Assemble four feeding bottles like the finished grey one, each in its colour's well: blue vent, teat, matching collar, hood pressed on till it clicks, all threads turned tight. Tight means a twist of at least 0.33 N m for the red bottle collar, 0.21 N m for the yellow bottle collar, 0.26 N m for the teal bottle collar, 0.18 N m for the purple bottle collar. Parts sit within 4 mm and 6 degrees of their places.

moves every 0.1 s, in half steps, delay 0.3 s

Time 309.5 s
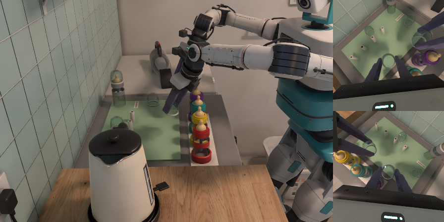C527 R508628546460588476449500586048e556578634 L500634515462588529561500579048e575565439

R548462427500506500500 L554454411500486498500
R537484446500506500500 L554454413500486498500
R522508467 L550460417500488498500e571490444
R509514486 L537482436498492498500
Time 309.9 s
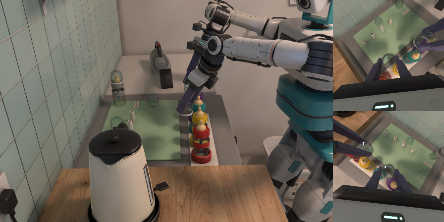C527 R518620531458588479453499588048e551572622 L511626499460588526554500584048e585561427

L524506459498494498500
L511512481
L504504494
hold
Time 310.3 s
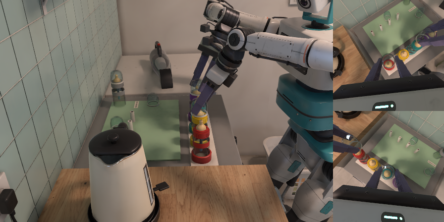C527 R522621525458588479455499589048e549569613 L521620482458588522547500588048e601560413

hold
R500510498503500490500
R500522498507500482500
R498534498511500479500
R496538498511500481500
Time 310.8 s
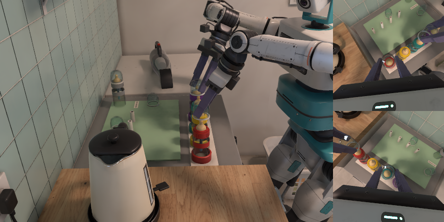C527 R522621525459589480455500589048e548570613 L521620482459588522546500589048e601561413

R498532498505500490500
R500524500
R506514504
R510506505
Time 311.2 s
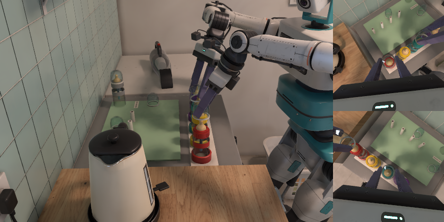C527 R521628524472595486455500589050e546573608 L521621482459588522546500589048e601561413

R508502504496500508500
R504504502491500518500
R502504502489500521500
R502506500491500516500
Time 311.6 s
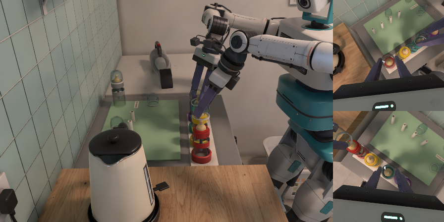C527 R523631525471595486455500589052e546574610 L521621482459588522546500589048e601561413

R498514498
R498522498
R500526500e498508500
R500532500e498508500
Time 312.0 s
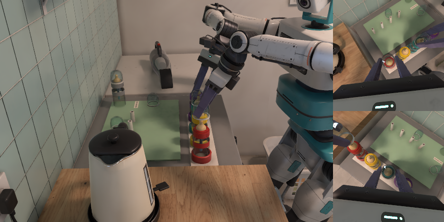C527 R523632525458588479455500589052e547575614 L521621482459588522546500589048e601561413

R500532500e498510500
R500530500
R498520500
R498508500
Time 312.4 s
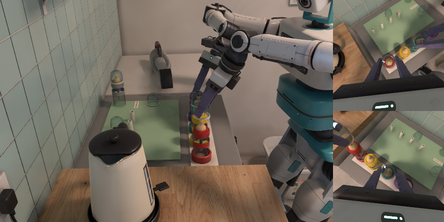C527 R523632525457588479455500589052e547575614 L522620482458588522546500589048e601561413

R500490500
R500476500
R500476498500500500500
hold
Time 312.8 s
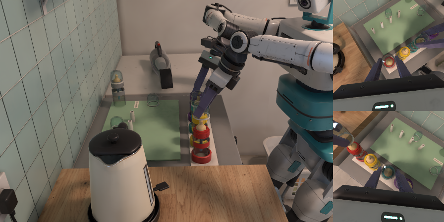C527 R523632525458588479455500589052e547575614 L521621482459588522546500589048e601561413

hold
hold
R500506500
R500514500
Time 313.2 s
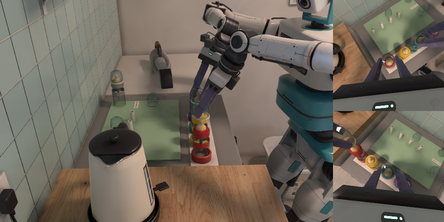C527 R523629525459589479455500589052e548573614 L521620482459588522546500589048e601561413

R500514502500500502500
R500510502498500502515
hold
hold
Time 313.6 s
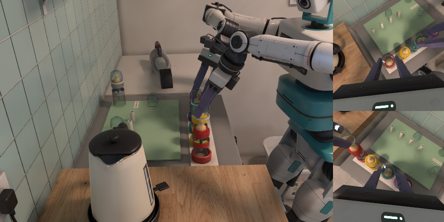C527 R522631525458588479455500589052e547574614 L521621482459588522546500589048e601561413

R500500498
hold
hold
R500498500
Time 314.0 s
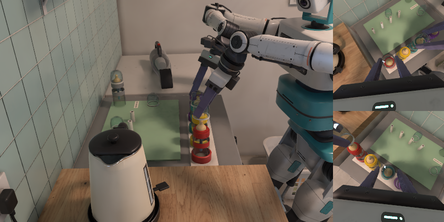C527 R522632525458588479455500589067e547575614 L521621482459588522546500589048e601561413

R502484500
R502464500
R500440500
R498426504
R489432521502504500500
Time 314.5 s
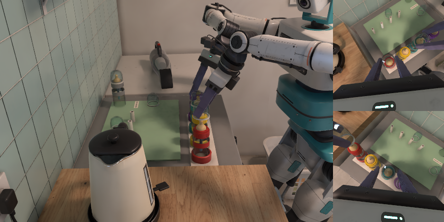C527 R523629525458588478455500589067e548573614 L521621482459588522546500589048e601561413

R476454541502508500500e515478527
R463494562500512500500
R456530574500514500500
R454546578500516500500
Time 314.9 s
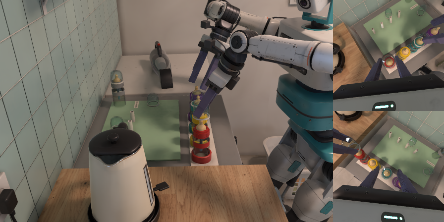C527 R521615528457588480457500590067e550567617 L521620482459588522546500589048e601561413

R454546578500516500500
R454546578500516500500
R454546578500516500500
R456546580500516500500
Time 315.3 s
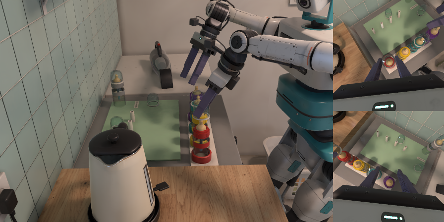C527 R511621544455588484467500594067e554573629 L521621482459588522546500589048e601561413

R456546580500516500500e526522541
R454546578502516500500
R454544578502516500500
R456546578500516502500
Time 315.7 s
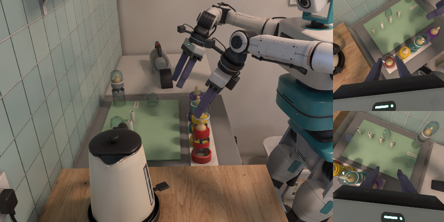C527 R502631562454588489479501598067e559580640 L521621482459588522546500589048e601561413

R458544576500514502500
R465534560500512500500
R476524541500508500500
R489512523
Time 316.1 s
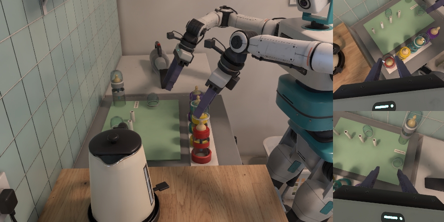C527 R493640577453588495489500599067e563584645 L521620482459588522546500589048e601561413

hold
hold
hold
hold
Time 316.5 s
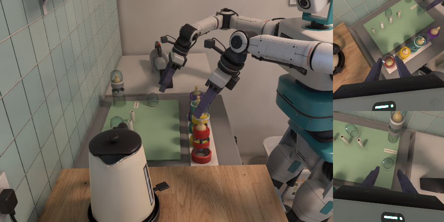C527 R487646587453588497495500600067e565587647 L521621482459588522546500589048e601561413

R480504495
R460512492
R449530491500502500500e470502467
R451542490
R470548494
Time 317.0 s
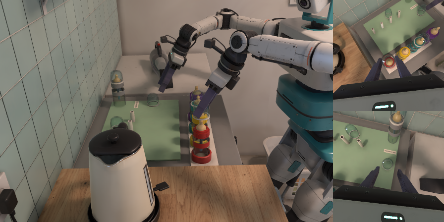C527 R484646586453588497495500600067e563587645 L521620482459588522546500589048e601561413

R490550499
R500538502
R500524500
R502514500
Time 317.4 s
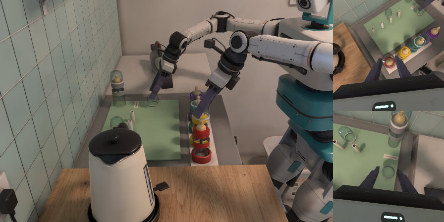C527 R476654584453588498496500600067e559589640 L521621482459588522546500589048e601561413

R500504500
hold
R500500500500500500473
R500500500
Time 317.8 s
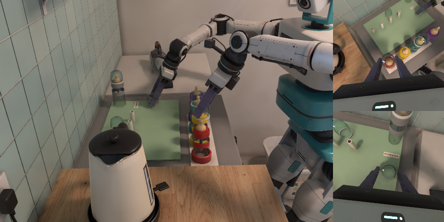C527 R476660584453588498496500600067e559592640 L521621482459588522546500589048e601561413

hold
hold
R500496500
R500484500
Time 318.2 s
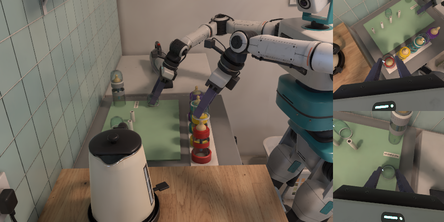C527 R476660585453588498496500600049e559592640 L521621482459588522546500589048e601561413

R502468498
R508448494500498500500
R517432487
R537426470500494500500
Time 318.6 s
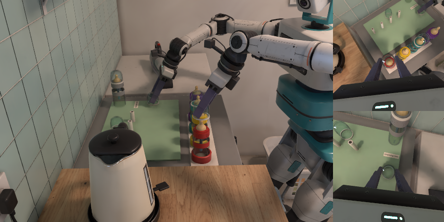C527 R476657584453588498496500600049e559590641 L521621482459588522546500589048e601561413

R556430455500492500500
R569438446502490500500e502468498
R575446440500488498500e500468494
R577450438500488498500
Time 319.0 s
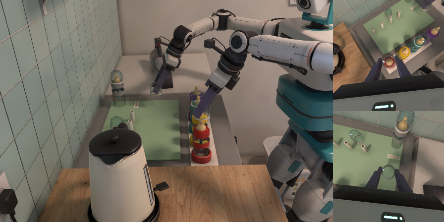C527 R484641578452588496492500600049e560585642 L521621482459588522546500589048e601561413

R577452438500488498500
R577452438500488498500
R577450438500488498500
R577452438500488498500
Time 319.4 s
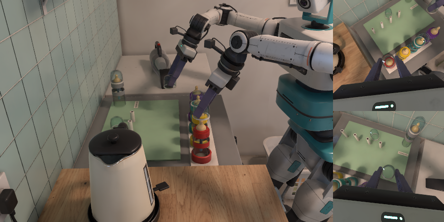C527 R499631567453588492484500599049e560580641 L521621482459588522546500589048e601561413

R573456440500490498500
R556482455500492500500e491472472
R535508472500494500500
R517514487
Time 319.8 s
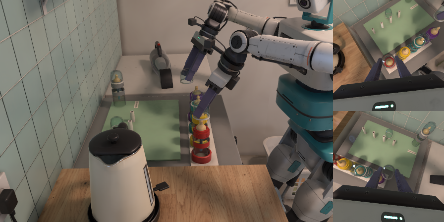C527 R517619552454588488475500597049e557572634 L521621482459588522546500589048e601561413

hold
hold
hold
R498512496501500490500 L498512500496500492500
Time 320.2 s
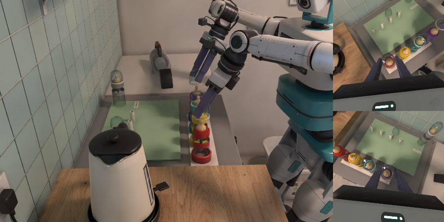C527 R522620548455588487472500596049e556570631 L521621482459588522546500589048e601561413

R498524492505500480500 L494524500491500484500
R494534494507500478500 L492534502489500481500
R494536496507500480500 L494536502491500480500
R496532500 L496532502493500488500
R500524500 L500524500
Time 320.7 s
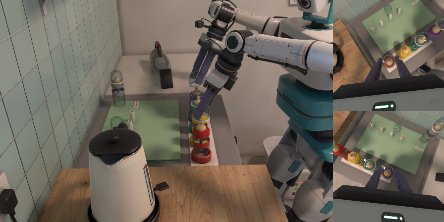C527 R522624547463592489472500596049e554572628 L520624482466592518546500589048e595560417

R506514502 L506514498
R510504503 L512506493502500502500
R508502504497500510500 L508502494506500510500
R504502502495500518500 L504502498509500518500
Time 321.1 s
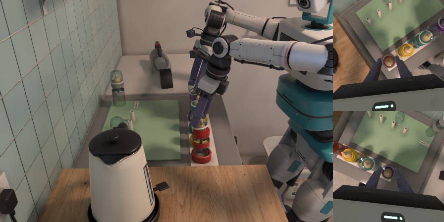C527 R521630547470595492472500596052e553574627 L520630482473595514547500589051e592561420

R504504500493500520500 L504504500511500519500
R502506498493500518500 L500506500509500518500
R498514500 L498516502506500510500
R498522500500500502500 L498522502
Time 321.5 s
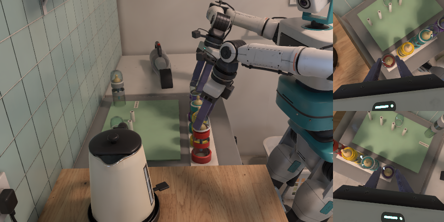C527 R523631548463592489472500596053e554575629 L521631481466592518546500589051e596563415

R498528500 L500528502e496502502
R498532500 L498532500
R498532500 L498532500
L498530500
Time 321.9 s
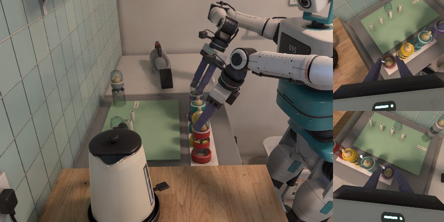C527 R523632547454588486472500596053e555576632 L521632481457587522546500589052e600565411

R498520500 L498520500
R498508500 L498508500
R498492500 L498490500
R498476500 L500476500
